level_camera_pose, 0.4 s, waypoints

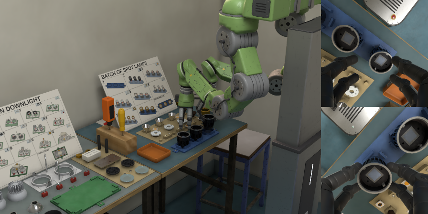R 232 907 2002, 0 100 0, -100 0 -7, 40, tips 19 -28 146, 18 28 146, -18 28 146, -18 -28 146. L 117 879 1875, 0 100 0, -13 0 -99, 55, tips 18 36 146, 18 -36 146, -18 -35 146, -18 36 147. Base. Camera 995, 0 39 92, 100 0 0
R558727750500600500400500493040t500500500i500500500m500500500r500500500 L529720719500600500487500401055t500500500i500500500m500500500r500500500 B500500500

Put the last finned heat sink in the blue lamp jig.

R558730750500600499400500492025t499512496i500482494m500482495r500518494 L529720719500600500487500401056
